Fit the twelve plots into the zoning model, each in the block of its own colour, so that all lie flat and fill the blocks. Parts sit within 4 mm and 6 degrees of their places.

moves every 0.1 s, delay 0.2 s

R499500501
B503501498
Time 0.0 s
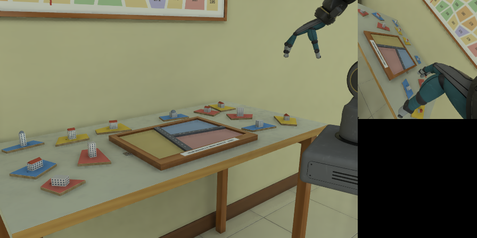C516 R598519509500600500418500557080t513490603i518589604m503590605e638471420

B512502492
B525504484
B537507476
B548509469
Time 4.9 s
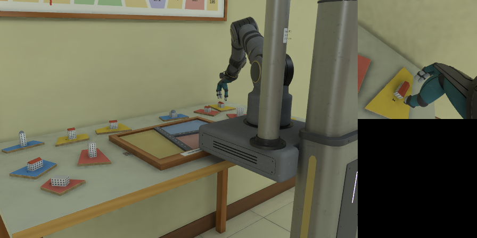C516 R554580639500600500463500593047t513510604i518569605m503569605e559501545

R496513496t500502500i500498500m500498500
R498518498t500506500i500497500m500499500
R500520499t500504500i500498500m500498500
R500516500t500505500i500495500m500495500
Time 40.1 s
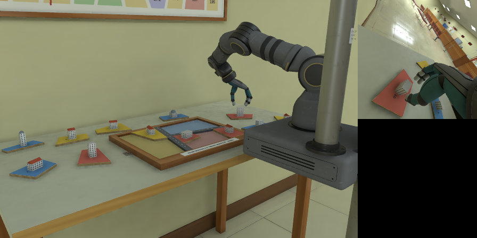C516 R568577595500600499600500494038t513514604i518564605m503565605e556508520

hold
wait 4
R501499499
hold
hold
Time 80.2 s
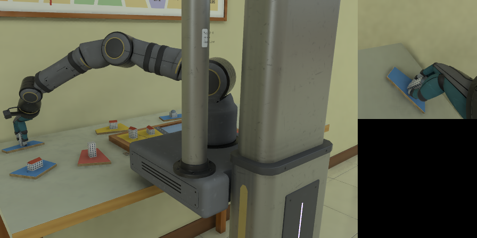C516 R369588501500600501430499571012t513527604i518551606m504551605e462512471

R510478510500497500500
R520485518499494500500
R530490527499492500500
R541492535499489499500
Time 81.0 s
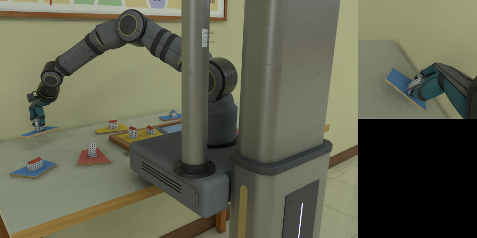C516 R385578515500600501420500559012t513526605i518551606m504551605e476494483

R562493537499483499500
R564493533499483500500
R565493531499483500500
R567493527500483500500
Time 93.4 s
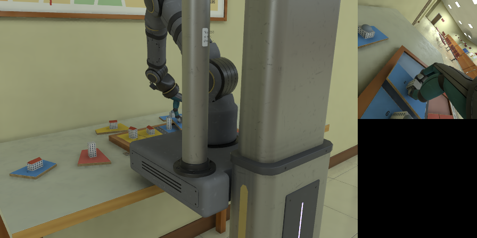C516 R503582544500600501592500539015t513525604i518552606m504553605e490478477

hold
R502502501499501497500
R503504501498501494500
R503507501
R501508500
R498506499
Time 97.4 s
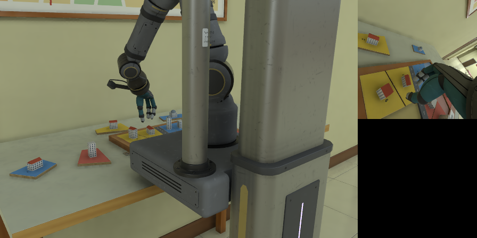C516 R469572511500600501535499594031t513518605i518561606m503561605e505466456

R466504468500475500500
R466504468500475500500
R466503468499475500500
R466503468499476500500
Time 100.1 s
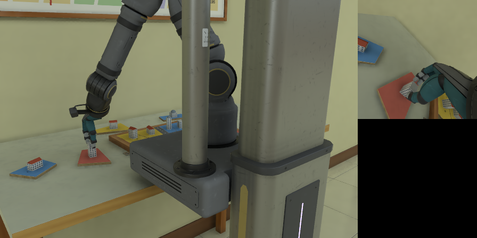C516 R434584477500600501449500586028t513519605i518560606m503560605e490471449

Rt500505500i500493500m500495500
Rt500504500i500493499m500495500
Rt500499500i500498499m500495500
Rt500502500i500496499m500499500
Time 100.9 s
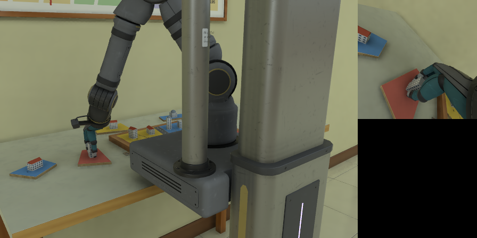C516 R434588477500600501449500586017t513523605i518552606m503553606e487473448

R504473503500503500500
R507477507500507500500
R512482512500512500500
R517485516500517500500
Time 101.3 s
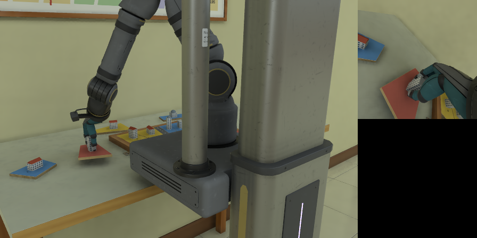C516 R434581477500600501450499587017t512524604i518552606m503554605e494469450

R521486518500521500500
R524486520500523500500
R525485521500524500500t502505499
R526485521500524500500
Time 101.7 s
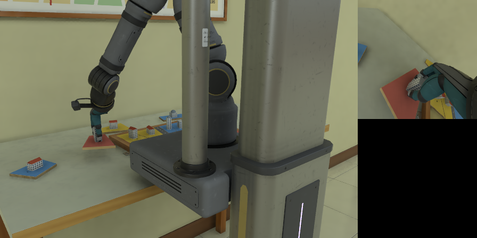C516 R440576482500600501468499595017t512524604i518552606m503554605e499467451

R526486520500524500500
R526489519500525500500
R526492519500525500500
R526496519500525499500
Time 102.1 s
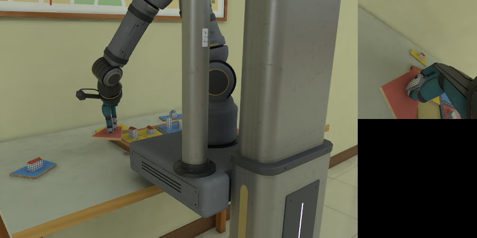C516 R449571489500600501496499600017t513523604i518552606m503554605e504466452

R527498519500524499500
R527500518500524500500
R527500517500524500500
R527500517500525500500
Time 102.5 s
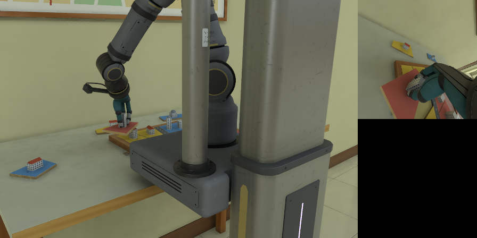C516 R457570495500600500525500597017t513523604i518552606m503554605e505466453

R527499516500525500500
R528499516500524500500
R528499515500524500500
R528500515500524500500
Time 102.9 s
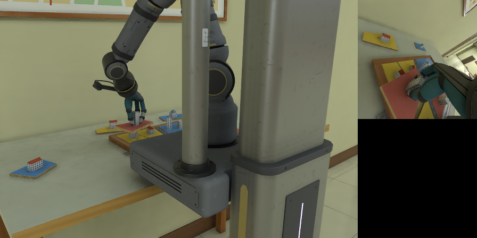C516 R467570501500600501552500586017t513523604i518552606m503554605e504466455

R528500514500525500500
R529500514500524499500
R529499514500524499500
R529499513500524500500
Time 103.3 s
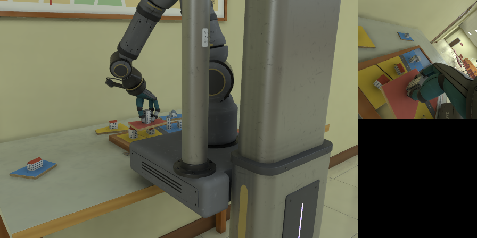C516 R476570505500600501574500568017t513523604i518552606m503554605e504466457

R529500512500525500500
R530500512500525500500
R530500511500524500500
R530500511500524500500
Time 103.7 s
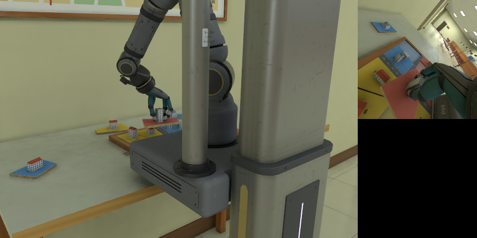C516 R486570509500600501590500544017t513523604i518552606m503554605e503467459

R530500510500524500500
R530500510500524500500
R530500510500524500500
R530499509500524500500
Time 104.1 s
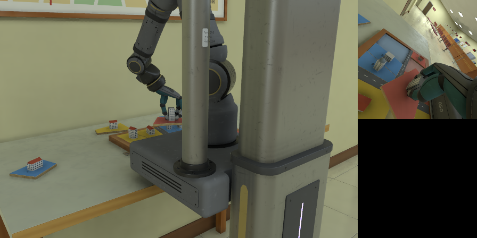C516 R496570513500600500599500517017t513523604i518552606m503554605e503467462

R531499508500525499500
R531500508500525499500
R531500508500524500500
R532500507500524500500
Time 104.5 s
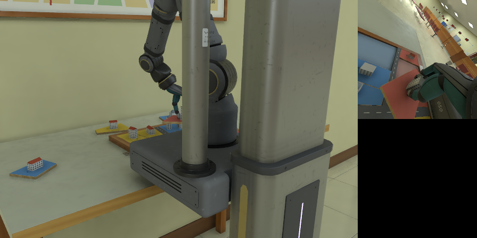C516 R507570516500600500599500488017t513523604i518552606m503554605e502468466

R532503506500524500500e494506514
R532508506500524500500
R531514505500524500500
R530518505500523500500
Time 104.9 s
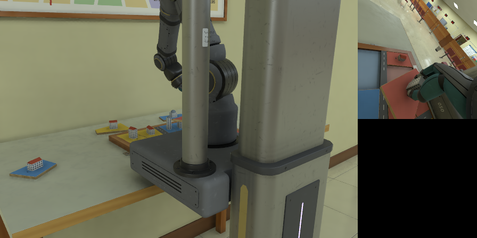C516 R517571518500600500592500460017t513523604i518552606m503554605e501470471

R526521504500519500500
R521520503500515500500
R513518502
R506514501501504500500
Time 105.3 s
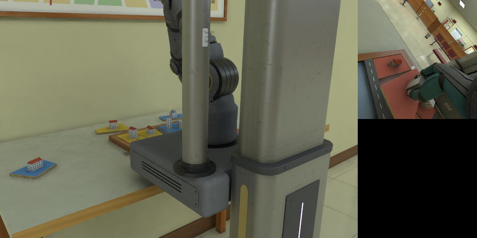C516 R527577519500600500578500438017t513523604i518552606m503554605e498475480

hold
hold
R500501500500500500500
hold
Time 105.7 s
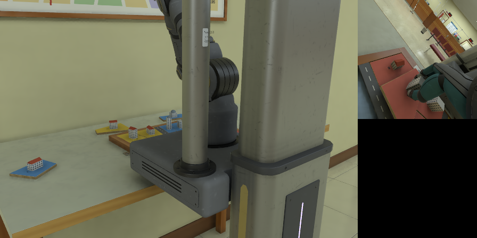C516 R529582520500600501575500434017t513523604i518552606m503554605e496478482

hold
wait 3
R499499500
hold
hold
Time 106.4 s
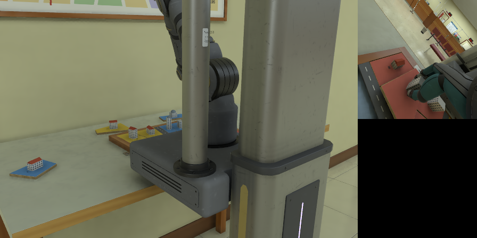C516 R529582519500600500575500434017t513523604i518552606m503554605e496478482

hold
R500501499499502499500
R500502499498504498500
R500505499
R501507499
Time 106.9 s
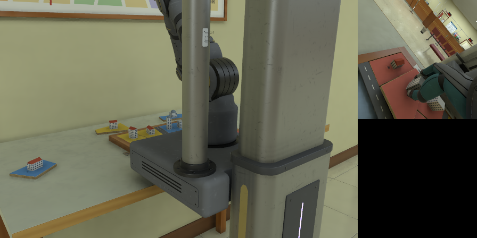C516 R529582519501600500574499432017t513523604i518552606m503554605e496478483

R500508500499501499500
R500507500
hold
hold
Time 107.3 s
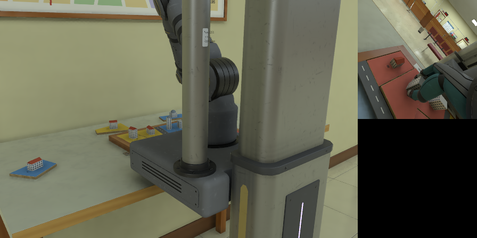C516 R529585519503600498572497431017t513523604i518552606m503554605e494480485

hold
hold
R501501501t500503500i499497500
Rt499500500i500499500m500499500
R500499500t500499500i500501500m500501500
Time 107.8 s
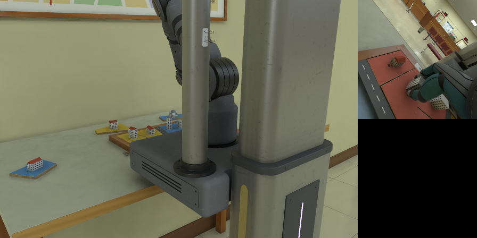C516 R529585519503600498572497431017t513523605i518552606m503554605e494481485

R500495500t500499500i500502500m500502500
R500483500t501498500i500503500m500503500
R500472501t501497500i500503500m500504500
R499467501501499501500t500496500i500507499m500504500
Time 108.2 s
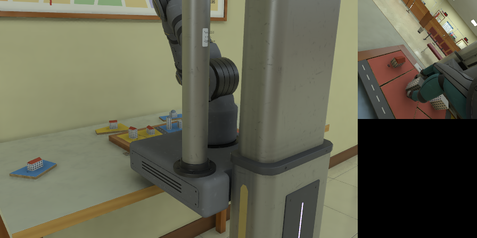C516 R529584519503600498572497431020t513521605i518554606m503555605e495480484

R498469503501498501500t499500500i500503499m500501500
R496478508501496502500t499496499i500507499m500505500
R493487516501492502500t500497500m500505500
R488495527501487501500
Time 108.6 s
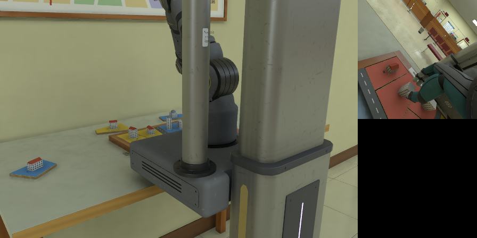C516 R529573520501600499574499432027t513519605i518559605m503558605e499474478

R483498536501483501500t500498500
R479501544500480500500
R476502547500478500500
R475504549500476500500
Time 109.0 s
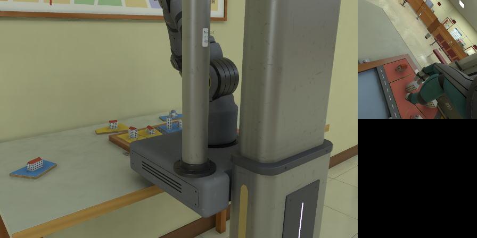C516 R524572530500600500584500446035t513516605i518563605m503563605e496477481

R475505550500476500500
R476505550501476500500
R476505550501476500500
R475505550501476501500
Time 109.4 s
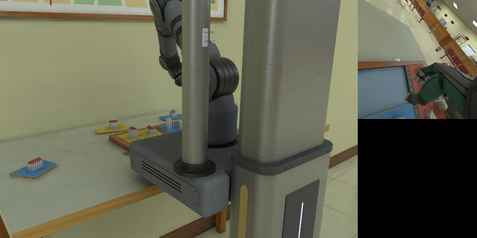C516 R515573547501600500596499471035t513515604i518563605m503563605e491484487

R475505550501476500500
R475505550500475500500
R476504550501475500500
R476504550500476501500
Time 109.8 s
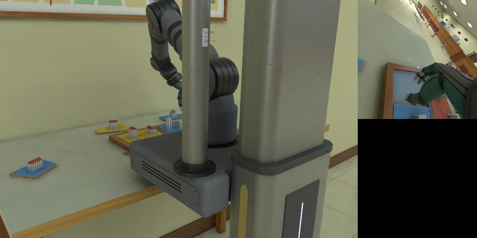C516 R507575564501600500600499499035t513515604i518563605m503563605e489491493

R476504550501476501500
R476505549501476501500
R478505547501477500500
R482505539501481500500
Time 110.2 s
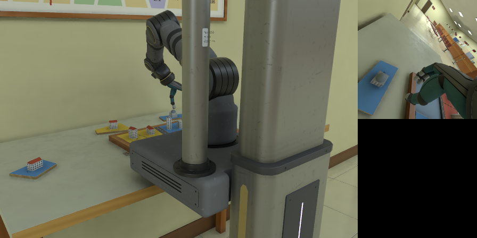C516 R499577581500600500596500527035t513515604i518563605m503563605e489501500

R486505530501486500500
R491503518501491501500
hold
hold
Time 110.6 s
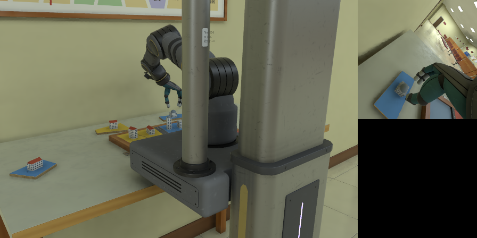C516 R493578592501600500590500544035t513515604i518563605m503563605e491510505

hold
hold
R500511501
R500521502500499500500t500502500i499498500m500498500
R500527502t500504500m500499500
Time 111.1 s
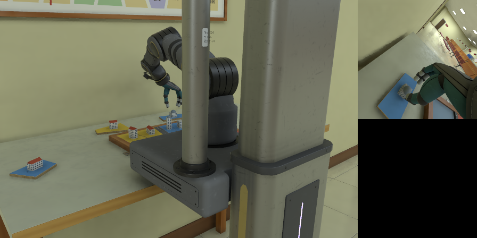C516 R493578593500600500589500546035t513515604i518563605m503563605e491510505

R501525501t500503500m500498500
R501518500t500505500i500496500m500495500
R500511500t500504500i500496500
R500505500t500504500i500496500m500495500
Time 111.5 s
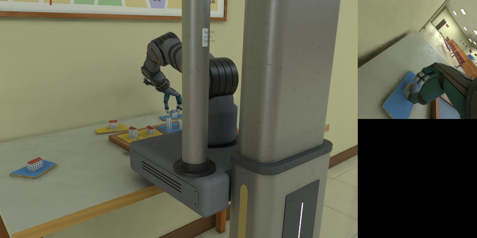C516 R493587593500600500588500547030t513518604i517561605m503562605e491515507

Rt500504500i500496500m500495500
Rt500499500i500496500m500501500
Rt500503500i500499500m500499500
Rt500504499
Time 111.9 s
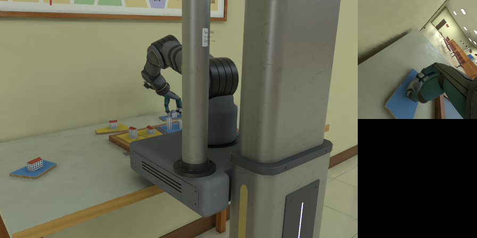C516 R493589593500600500588500547024t513521605i517557605m503557605e491516507

R500496500t500506499i500499500m500498500
R500487500i500497499
R501477500m500497499
R503474496
R506476492
R512482482
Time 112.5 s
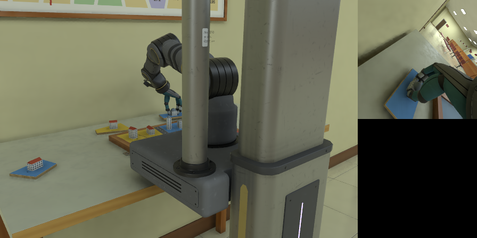C516 R493584593500600500588500547023t513522605i517557605m503557606e491512506

R518486473
R526488461
R531488451e504448467
R535488445e508449464
